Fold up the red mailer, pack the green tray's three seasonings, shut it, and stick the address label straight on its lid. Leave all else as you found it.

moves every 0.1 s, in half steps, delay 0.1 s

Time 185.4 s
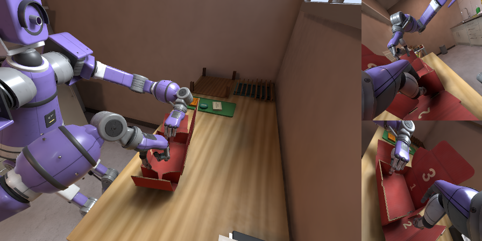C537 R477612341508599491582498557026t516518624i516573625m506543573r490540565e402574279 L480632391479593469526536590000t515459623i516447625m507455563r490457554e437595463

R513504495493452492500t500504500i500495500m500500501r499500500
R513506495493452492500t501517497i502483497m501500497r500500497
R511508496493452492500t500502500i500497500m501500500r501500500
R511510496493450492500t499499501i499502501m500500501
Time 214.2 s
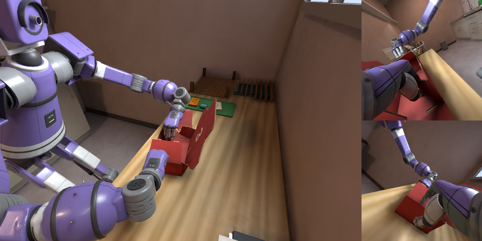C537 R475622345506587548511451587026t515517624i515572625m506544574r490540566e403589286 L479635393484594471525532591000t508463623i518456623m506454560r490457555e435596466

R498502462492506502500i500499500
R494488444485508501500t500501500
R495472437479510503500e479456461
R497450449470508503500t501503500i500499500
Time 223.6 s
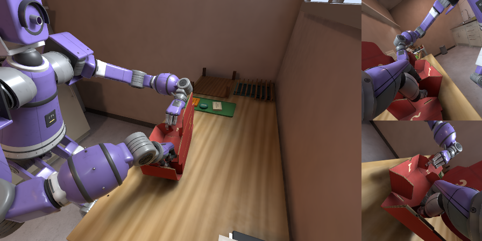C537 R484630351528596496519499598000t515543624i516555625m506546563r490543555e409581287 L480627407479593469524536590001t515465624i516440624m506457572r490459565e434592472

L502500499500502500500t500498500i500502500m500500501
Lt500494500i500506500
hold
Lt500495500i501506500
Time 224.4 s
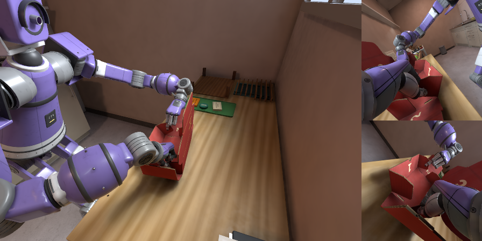C537 R484630351528596495519499598000t515543624i516555625m506546563r490543555e409581287 L480627407478593469525536590000t515463625i516445627m506456574r490459566e434592472

Lt502475489i504523489m500500497r500500497
Lt504465483i506528484m500500497
Li505524486m500500497r500500497
Lm500500497r500500497
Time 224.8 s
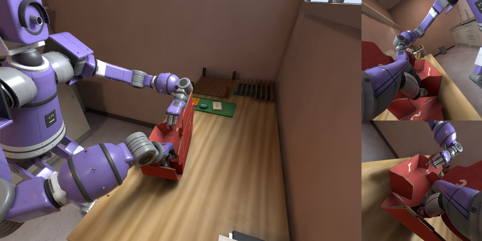C537 R484630351528596495519499598000t515543624i516555625m506546563r490543555e409581287 L480627407478593470525535590000t516463625i517450625m506456572r490459564e434592472

Lt503469485i505526486m500500497
Li506526485m500500497r500500497
L504502498500500500500
L508506498501500497500m500500497r500499497
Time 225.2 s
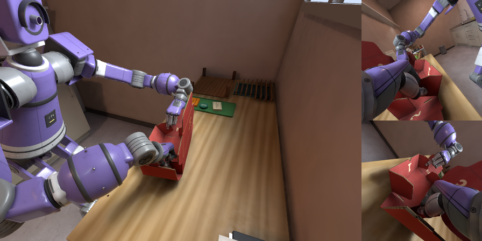C537 R484630351528596495519499598000t515543624i516555625m506546563r490543555e409581287 L480627407478593470525535590000t516461624i517449625m506456568r490459560e434592472

L512510498502498495500
L517514498504496491500m500500497r500499498
L519516497501498490500
R503508496 L519518497496498493500t502471486i506527485m500499498r500499498
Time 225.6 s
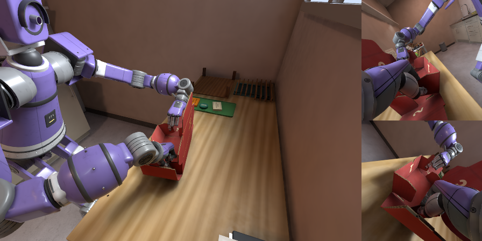C537 R484630351528596495519499598000t515543624i516555625m506546563r490543555e409581287 L483629406483594471525532591000t517460624i517448625m506456565r490458557e435592471

R504506495t506528486i506471484 L517520498495498498500
R505504497 L513522500494500501500
L511520499494500501500
L508520498
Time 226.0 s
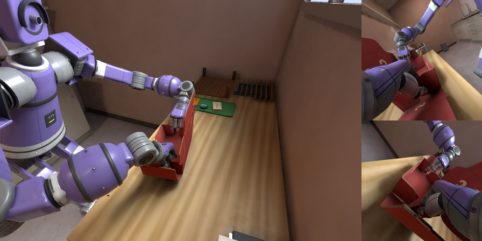C537 R484629350528596495519499598000t515543624i516555625m506546563r490543555e409580287 L486632406484593468525536590000t518459624i517448625m506455563r490457556e436593468

L505522497
L504522498t499472486i506528484m500500499
L502522499499502498500
R504506498 L501522497500508500500
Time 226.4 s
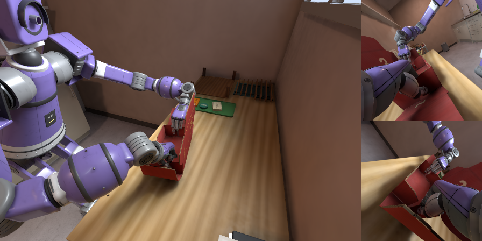C537 R484629350528596495519499598000t515543624i516555625m506546563r490543555e409580287 L487633406484593467525536590000t519459624i517447625m506455563r490457555e436593466

L500522496501510502500t501473486
R504504498 L501522493503510501500
L501522493505508502500
L499522494509504504500
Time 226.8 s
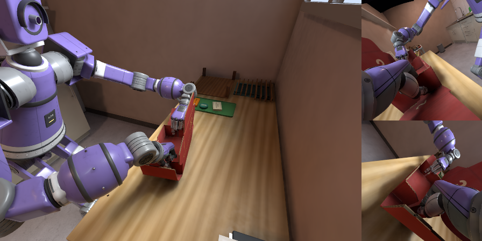C537 R484629350528596495519499598000t515543624i516555625m506546563r490543555e409580287 L487633404483594469532535588000t519458623i516447625m506455563r490457555e438592463

L499522494509502504500
L500522496507500505500
hold
hold
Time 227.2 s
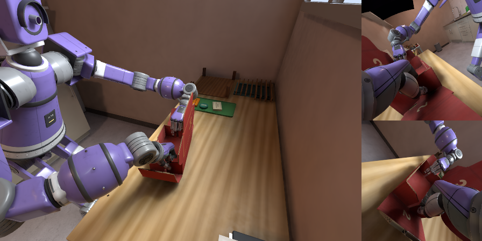C537 R484629350528596495519499598000t515543624i516555625m506546563r490543555e409581287 L487633403483595474534531589000t518458623i517447625m506455563r490457555e439591462

hold
hold
L501522502503500510500
L499522503504500511500
hold
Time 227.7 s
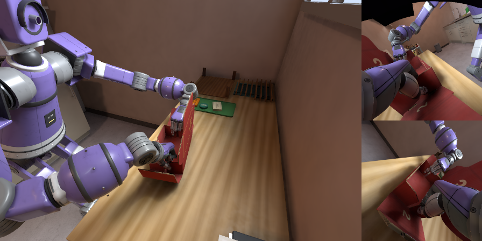C537 R484629350528596495519500598000t515543624i516555625m506546563r490543555e409581287 L486633403481595474534532589000t518458623i516447625m506455563r490457555e440591461

L499524503504498507500
hold
hold
L499524503503498510500
L499524503505498513500
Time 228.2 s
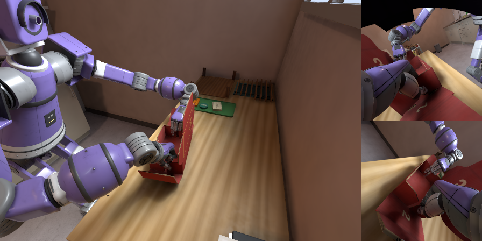C537 R484629350528596495519500598000t515543624i516555625m506546563r490543555e409581287 L486633403480594474533532589000t518458623i516447625m506455563r490457555e440591460

L499524503
L499524503
L499524503503498510500
hold
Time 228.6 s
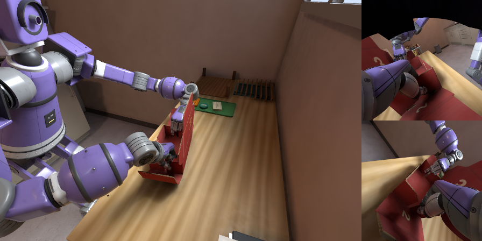C537 R484629350528596495519500598000t515543624i516555625m506546563r490543555e409581287 L486633403478594475532532589000t517458623i516447625m506455563r490457555e441591460

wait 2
Rt503514494i503484493
Rt500501500i500499500
Rt500499500i500501500
Rt500499500i499501500
Rt500498499i500501499
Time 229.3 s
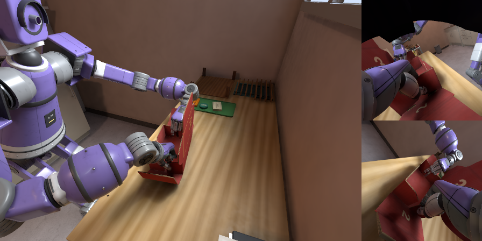C537 R484629350528596495519500598000t515542624i516557626m506546563r490543555e409580287 L486633403477594474532532589000t517459623i516447625m506455563r490457555e441591459

Rt500497499i500502499
Rt500491500i499507499m500498503r500498504
Ri499508500m500499503r500497506
Ri499504501m500500505r500497507
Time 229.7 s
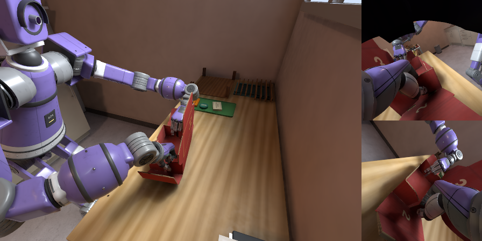C537 R484630350527596495519500598000t515538623i516560625m507545563r490543556e409580287 L486633403477594474532532589000t517458623i516447625m506455563r490457555e441591459

Ri500499501m500500504r500499506
R503486501t500497500i500499500m500497505r500500505
R503454501m500498505
R499424498503500505500t500494501i499505500
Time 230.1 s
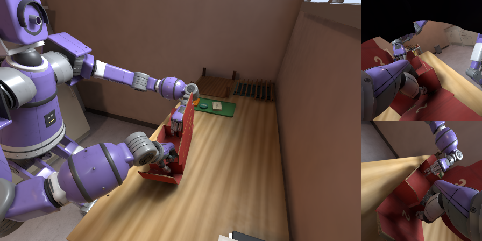C537 R484628350527596495519500598007t515532624i515563626m507543569r490540564e409580287 L486633403477594474532532589000t517458623i516447625m506455563r490457555e441591459

R492406493506500511500t500494500i499506500
R484412475513500516500t501494500i500505500m500501502e494462481
R476432447522500520500t500491500i500508500e474474469
R469460419529498520500t500497500i500503500e457496462
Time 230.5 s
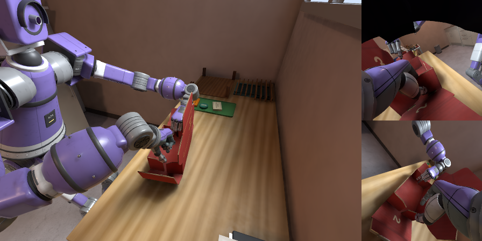C537 R481610348521598500519496598016t515525624i515569625m507543573r490540566e409573284 L486633403477594474532532589000t517458623i516447625m506455563r490457555e441591459

R469490401534496516500t500493500i500507500e445514462
R471516393538496511500t500497500i500503500e442524468
R476532393541498505500t500492500i500508500e446532477
R482550405544500501500t500497500i500502500e461540492
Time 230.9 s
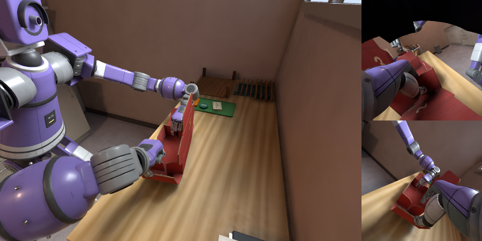C537 R474605329510596524518474595026t515519624i515576626m507543574r490540566e398574276 L486633403477594474532532589000t517458623i516447625m506455563r490457555e441591459

R488572427545500498500t500492500i500507500e481552508
R496578459538498495500e501554522
R500570488529498495500e511548528
R504548503517500498500e509530520
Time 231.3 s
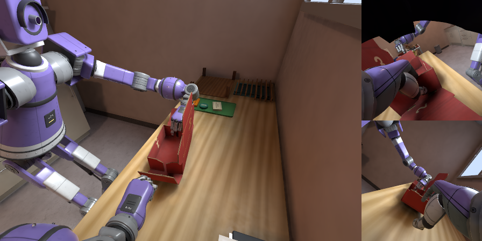C537 R470618314512583554517445582037t515511624i515583626m507543574r490540566e393584277 L486633403477594474532532589000t517458623i516447625m506455563r490457555e441591459

R505526504
R504508503500500500500
hold
hold
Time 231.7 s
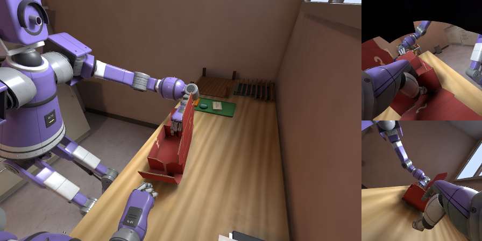C537 R470624315513579560516438577039t515509624i515584626m507543574r490540566e394589280 L486633403477594474532532589000t517458623i516447625m506455562r490457555e441591459

hold
hold
R504502500
hold
R505502502
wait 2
R509508529
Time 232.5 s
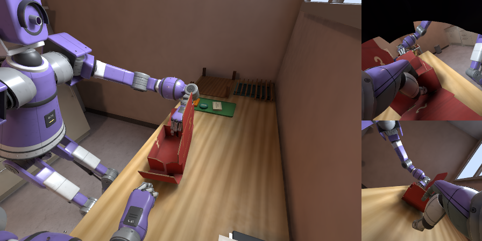C537 R470624315513579560516438577039t515509624i515584626m507543574r490540566e395588280 L486633403477594474532532589000t517458623i516447625m506455562r490457555e441591459

R515514556
R515504558506500499500
R512488543512500498500
R512482539512500498500
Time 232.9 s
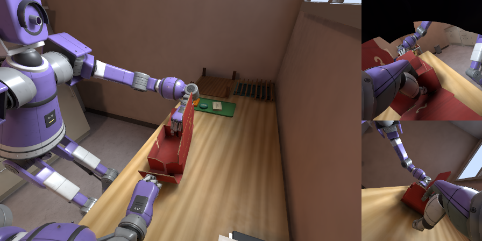C537 R472625324513578562516437576039t515509624i515584626m507543574r490540566e395591282 L486633403477594474532532589000t517458623i516447625m506455562r490457555e441591459

R514482547512500498500
R514486554512500498500e508508511
R515492560511500499500i500501500
R517496561
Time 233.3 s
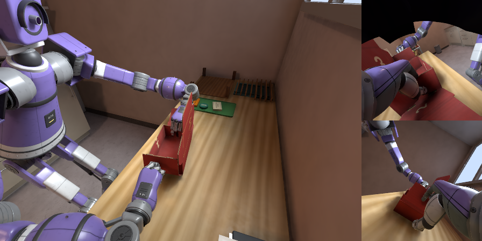C537 R474620334514571569514430570039t515509624i515584626m507543574r490540566e396593284 L486633403477594475532532589000t517458623i516447625m506455562r490457555e441591459

R516502559t500502500
R515504558496500500500t500507500i500495500
R513508552488500502500t501512499i501490499m500500497r500500498
R511510542480500504500t502520498i502481498r500500497
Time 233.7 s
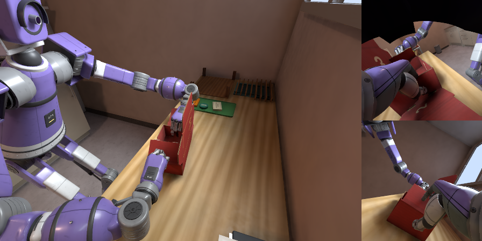C537 R477620347515570569514429569037t515511624i515584626m507543574r490540566e399596288 L486633403477594475532532589000t517458623i516447625m506455562r490457555e441591459

R511510533476500506500t502521496i502479496m500500497r500500497e518476495
R509510525473500505500t499494501i499503501m499500503r500500502
R507510517473502505500t499488502
R506508515480500504500t498486502i498512502m500500502 L500524504
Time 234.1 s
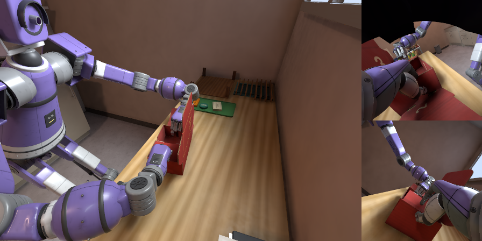C537 R479622354512582556516442580012t516528622i516567624m506543571r490540563e403591287 L486633403477594475532532589000t517458623i516447625m506455562r490457555e441591459

R505506509486500503500t499495500i499506500m500500501
R503504505t500499500
hold
hold
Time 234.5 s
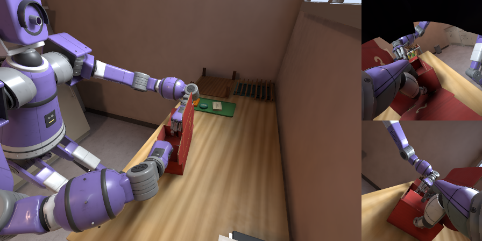C537 R479623356510588547518452586031t515516624i514580625m506543574r490540566e405588287 L486633403477594475532532589000t517458623i516447625m506455562r490457556e441591459

Rt500501500i500499500
R504504503498500501500t500503500i501498500
R504506503489500504500i501495500
R505508504476500506500t500504500
R505508504472500506500i500495500
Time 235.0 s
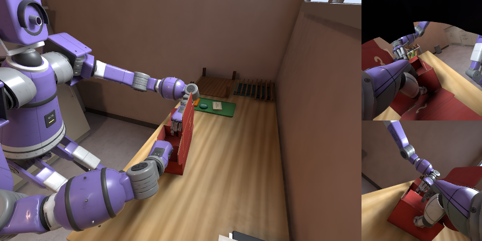C537 R479623356509589544518455587028t515518624i515580625m506543575r490540566e405587287 L486633403477594475532532589000t517458623i516447625m506455562r490457556e441591459

R505508504472500506500t500504500i500495500
R504508503473500505500t500504499i500494499
R504508503475500504500t500506499i501493499m500500498r500500499e519468506
R503508501475500504500t500506499i501492499r500500498
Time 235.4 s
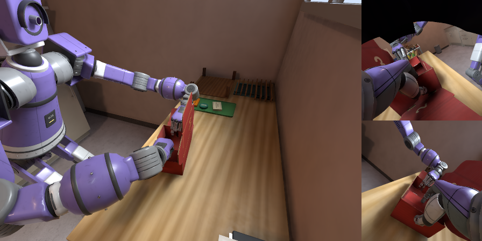C537 R479624356505597525520475595023t515522624i515576625m506543574r490540566e410581288 L486633403477594474532532589000t517458623i516447625m506455562r490457556e441591459

R503508501478500505500m500500497r500500497
R503510501487500505500
R504512498t501505499i501493499
R504514498492500502500
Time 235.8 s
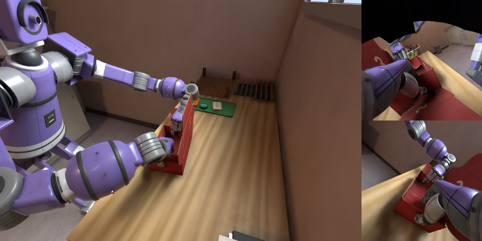C537 R479626356502599510521490597019t515525624i515574625m506543571r490540563e413576289 L486633403477594474532532589000t517458623i516447625m506455562r490457556e441590459

R503514501484500504500
R503512501480498504500
R503512501482500505500t500503500i500495500
R503510501490500503500
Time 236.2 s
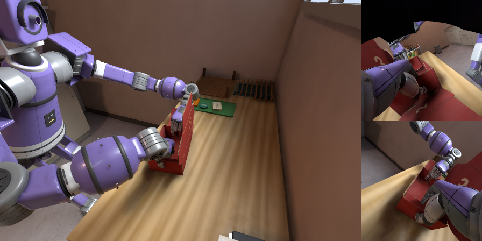C537 R479628355500600500520500598015t516527623i515571624m506543571r490540563e416575291 L486633403477594474532532589000t517458623i516447625m506455562r490457556e441590459

Rt500503500i500496500
R502506499498500501500t500505500i500496500
Rt500505499
Rt500505499i501495499
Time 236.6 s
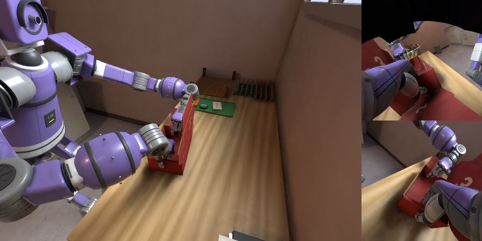C537 R479628355499600495521505598012t515529624i515569625m506543571r490540563e417574292 L486633403477594474532532589000t517458623i516447625m506455562r490457556e441590459

Rt501507499i501493499m500501499r500501499
Rt501508498i501492498
R502504499503500501500t501509498i501491498
R503504496512500498500t501510498i501490498m500500499r500500499
